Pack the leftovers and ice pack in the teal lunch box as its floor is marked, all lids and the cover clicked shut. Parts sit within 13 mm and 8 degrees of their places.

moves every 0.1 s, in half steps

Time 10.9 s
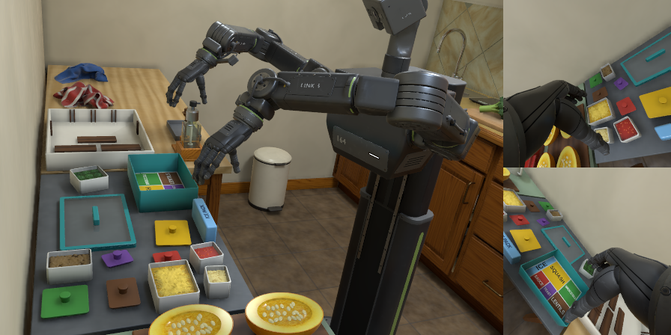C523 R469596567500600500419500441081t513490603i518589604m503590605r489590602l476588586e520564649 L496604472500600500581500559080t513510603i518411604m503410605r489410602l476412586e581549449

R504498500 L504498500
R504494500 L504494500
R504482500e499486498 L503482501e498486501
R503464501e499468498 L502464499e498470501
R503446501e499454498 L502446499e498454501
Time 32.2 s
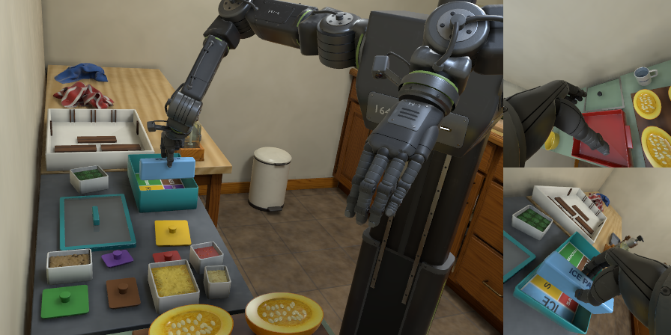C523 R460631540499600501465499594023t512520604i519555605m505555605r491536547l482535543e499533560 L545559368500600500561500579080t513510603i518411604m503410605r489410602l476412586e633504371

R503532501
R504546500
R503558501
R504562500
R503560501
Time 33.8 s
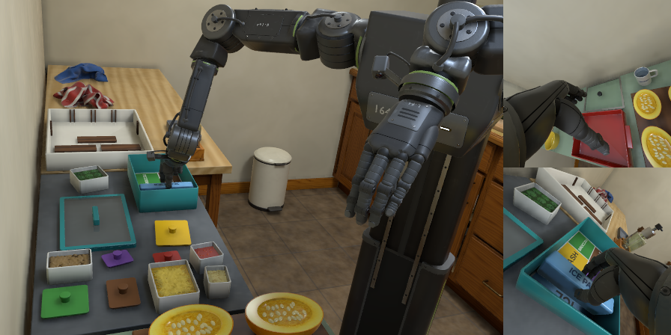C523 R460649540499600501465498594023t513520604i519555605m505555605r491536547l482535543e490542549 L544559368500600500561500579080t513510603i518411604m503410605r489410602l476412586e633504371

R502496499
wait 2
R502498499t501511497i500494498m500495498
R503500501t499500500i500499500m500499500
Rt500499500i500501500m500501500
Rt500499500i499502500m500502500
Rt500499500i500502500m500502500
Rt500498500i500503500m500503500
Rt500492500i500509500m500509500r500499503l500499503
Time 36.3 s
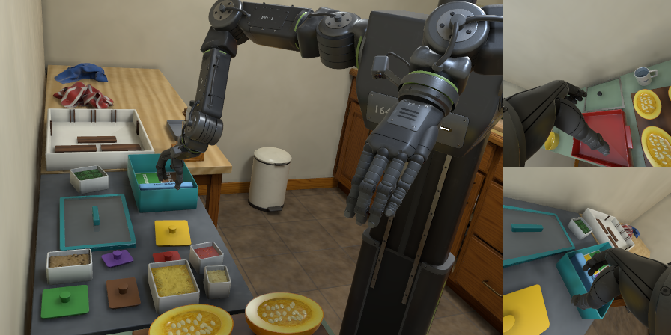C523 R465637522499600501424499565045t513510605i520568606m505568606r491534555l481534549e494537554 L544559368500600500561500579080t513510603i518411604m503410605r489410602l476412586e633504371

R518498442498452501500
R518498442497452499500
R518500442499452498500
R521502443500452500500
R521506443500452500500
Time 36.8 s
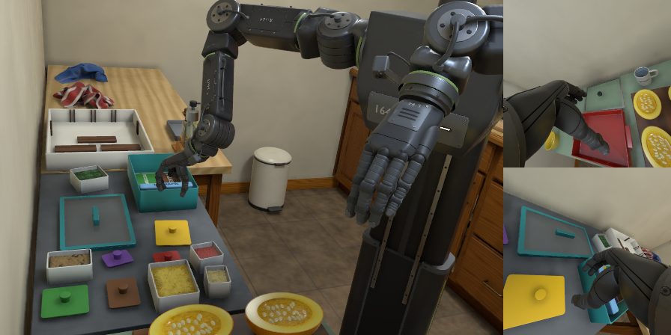C523 R468638511500600501407499537045t513510605i520568606m505568606r491534555l481534549e493539553 L545559368500600500561500579080t513510603i518411604m503410605r489410602l476412586e633504371

R519516444500452500500
R518530445499456498500
R515548457499464498500e477530462
R511556471500476500500e476532456
R507544484e481522465
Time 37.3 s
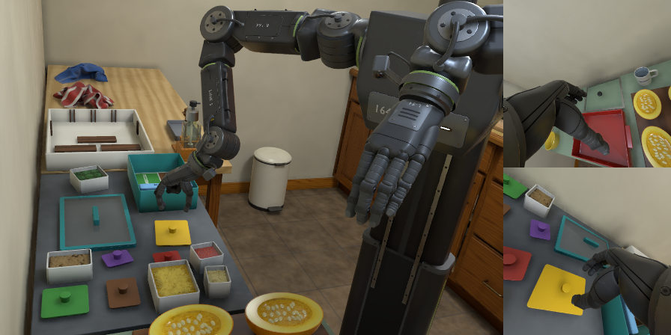C523 R471644501500600501400500509045t513510605i520568606m505568606r491534555l481534549e489543547 L545559368500600500561500579080t513510603i518411604m503410605r489410602l476412586e633504371

R503524494498494501500
hold
hold
R504498503500500500500
hold
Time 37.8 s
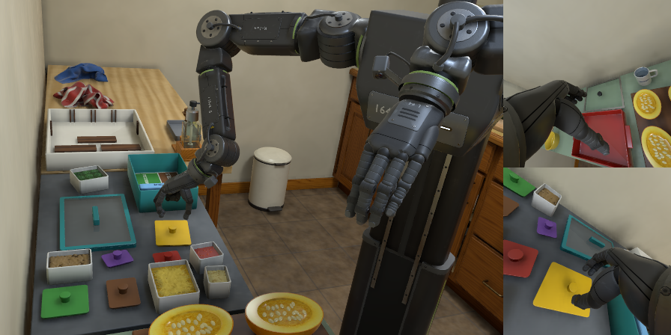C523 R471648500500600500400500507045t513510605i520568606m505568606r491534555l481534549e488545545 L545559368500600500561500579080t513510603i518411604m503410605r489410602l476412586e633504371

R503498501
hold
hold
R503500501t500501500i500499500m500499500l501499501
R503518501t500505500i500495500m500495500
R503536501
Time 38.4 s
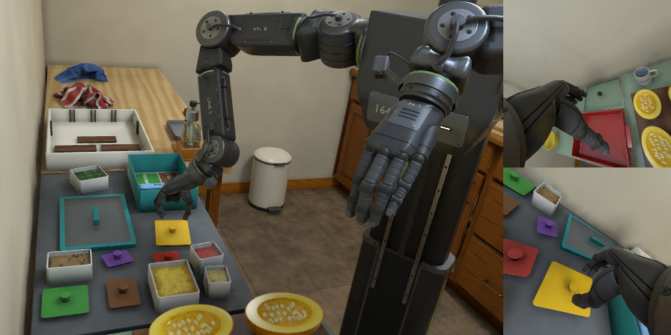C523 R471649500500600500400500507040t513512605i520565606m505565606r491534555l482533550e488545544 L545559368500600500561500579080t513510603i518411604m503410605r489410602l476412586e633504371

R503548501t500505500i500495500m500495500
R502546499t500504500i500494500m500495500
R502536499t500504500i500494500m500495500
R503524501t500504500i500494500m500494500
R503512501t500504500i500494500m500494500
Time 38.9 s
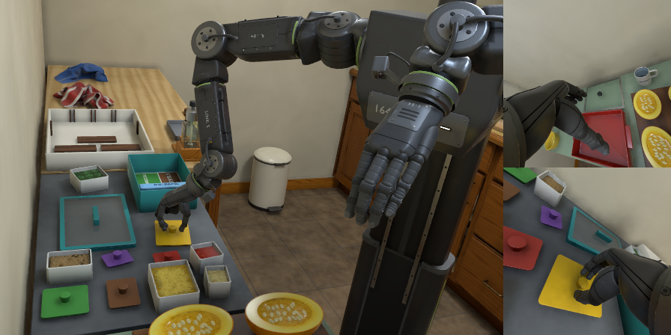C523 R471657500500600500400500507026t513518605i520557606m505557606r491534555l482533550e486550539 L544559368500600500561500579080t513510603i518411604m503410605r489410602l476412586e633504371

Rt500505500i500494500m500494500
Rt500505500i500494500m500494500
Rt500505500i500493500m500494500
Rt500505500i500493500m500494500
Rt499500500i499493500m500494500
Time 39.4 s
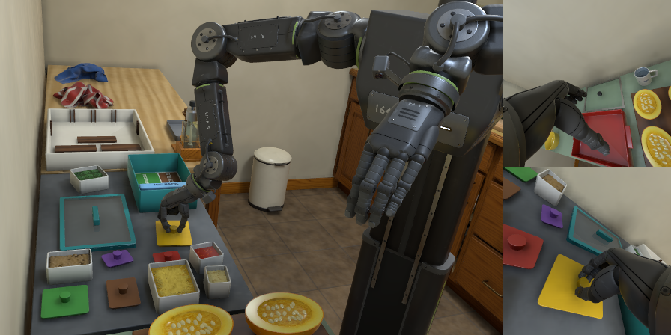C523 R471657500500600500400500507014t513523605i521549606m505550606r491534555l482533550e486551538 L545559368500600500561500579080t513510603i518411604m503410605r489410602l476412586e633504371

Rt500505499i499497499m500498499
Rt501511497i499497498m500497498r500500498l500500498
R504484498t502516495i499496497m500497497
R503456494t501514496m500496497r500500497l501500498
R505430477t501513497i498493498m500493497l501501498
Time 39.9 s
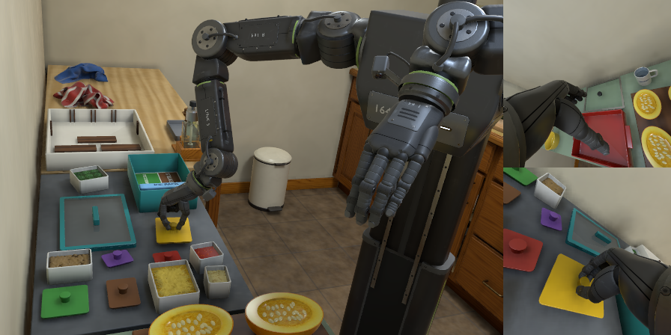C523 R471654499500600500400500507011t513526604i521549606m505550605r491534553l482533548e486550539 L544559368500600500561500579080t513510603i518411604m503410605r489410602l476412586e633504371

R510416451500496500500i498492498r500500498
R516422421500494500500r500500498l500500498
R521440397500492500500
R522462383500492500500t501513496r500500498l500500498
R524478373500490500500
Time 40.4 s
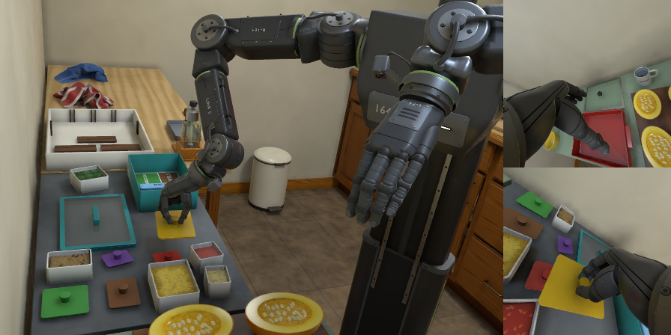C523 R474642482500600500400500503011t513525605i520548606m506549605r492534550l482533545e485547538 L545559368500600500561500579080t513510603i518411604m503410605r489410602l476412586e633504371

R524490370500490500500r500501498l500501498e472534399
R524496370500490500500
R525498372498490501500
R525498372498490501500r500501498l500501499
R523498380498490501500
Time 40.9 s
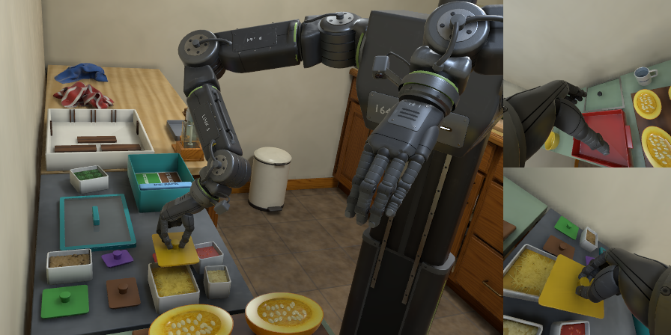C523 R478641456500600500400500496011t513525605i520548606m506549605r492535548l482535543e481554518 L545559368500600500561500579080t513510603i518411604m503410605r489410602l476412586e633504371

R519498398500492500500
R514498426
R511498458
hold
hold
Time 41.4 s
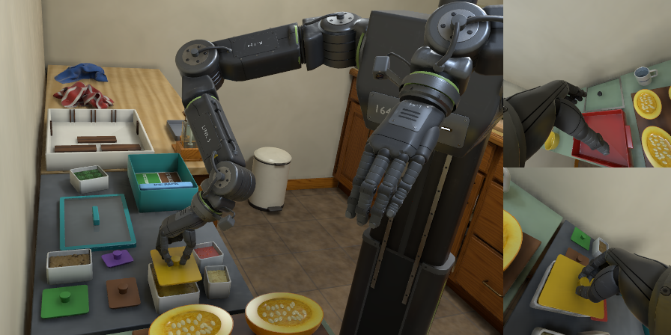C523 R480641444500600501400500493011t513525605i520548606m506549605r492535547l482535543e481558506 L545559368500600500561500579080t513510603i518411604m503410605r489410602l476412586e633504371

hold
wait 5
R501498502
R499500503
hold
hold
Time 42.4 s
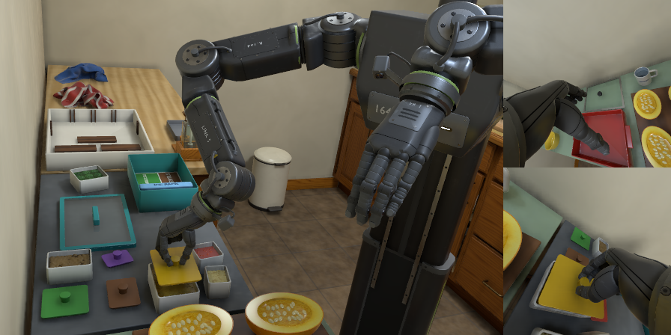C523 R479641444500600500400500493011t513525605i520548606m506549605r492535547l482535543e481558506 L545559368500600500561500579080t513510603i518411604m503410605r489410602l476412586e633504371

hold
R501508502497498499500e500498496
R499520503495498498500
R499528503
R499530503
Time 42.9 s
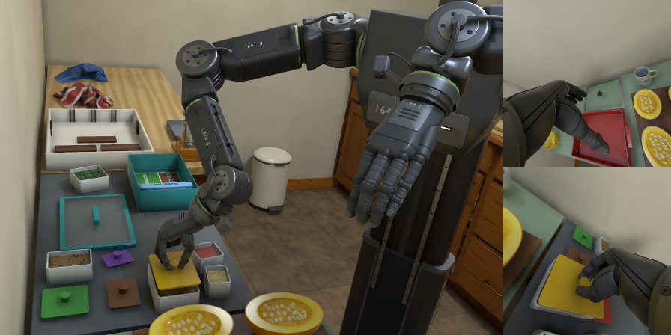C523 R479645444501600498400501492011t513525605i520548606m506549605r492535547l482535543e481558506 L545559368500600500561500579080t513510603i518411604m503410605r489410602l476412586e633504371

R501526502
R500522500498500501500
R503520501
R501518502
R501518502
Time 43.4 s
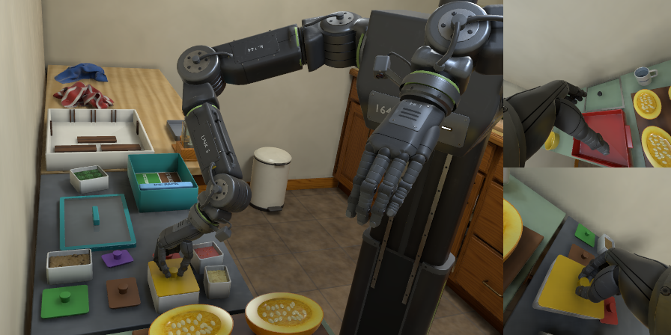C523 R479648444500600497400500493011t513525605i520547606m506548605r492535547l482535543e482561505 L545559368500600500561500579080t513510603i518411604m503410605r489410602l476412586e633504371

R503522501
Ri499495498r500501500
Ri499493497
hold
hold
